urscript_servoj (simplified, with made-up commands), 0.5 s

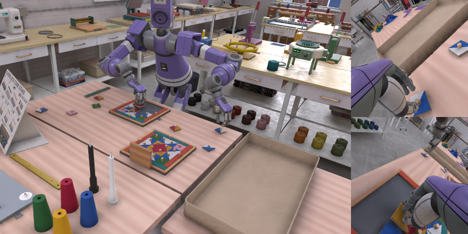R joints 86 19 -61 96 77 -75 -28, 461 71 53, 0 0 -100, -5 100 0, 5, tips 15 37 125, 24 55 126, 6 57 125, -10 41 65. L joints 35 84 -14 98 46 -79 86, 440 574 56, 0 0 -100, -34 -94 0, 23, tips 15 -28 124, 24 -65 126, 6 -66 125, -10 -40 66. Torso joints 403. Base. Camera 1781 924 777, -81 -37 -46, -45 89 7
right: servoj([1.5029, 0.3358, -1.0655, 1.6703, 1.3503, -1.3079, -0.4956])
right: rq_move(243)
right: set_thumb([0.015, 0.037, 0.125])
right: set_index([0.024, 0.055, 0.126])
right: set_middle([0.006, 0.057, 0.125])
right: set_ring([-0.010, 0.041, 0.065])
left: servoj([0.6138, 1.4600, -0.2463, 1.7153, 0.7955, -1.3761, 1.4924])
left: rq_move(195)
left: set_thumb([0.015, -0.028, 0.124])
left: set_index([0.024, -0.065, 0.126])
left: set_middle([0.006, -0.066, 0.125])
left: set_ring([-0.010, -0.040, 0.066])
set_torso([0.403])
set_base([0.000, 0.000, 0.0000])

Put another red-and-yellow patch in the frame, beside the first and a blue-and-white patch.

right: servoj([1.4945, 0.3337, -1.0691, 1.6625, 1.3484, -1.3030, -0.5056])
right: rq_move(255)
right: set_thumb([0.015, 0.039, 0.124])
right: set_index([0.023, 0.054, 0.125])
right: set_ring([-0.010, 0.041, 0.064])
left: servoj([0.6018, 1.4362, -0.2265, 1.7049, 0.7781, -1.3830, 1.4810])
left: rq_move(194)
left: set_index([0.024, -0.066, 0.126])
left: set_middle([0.006, -0.067, 0.125])
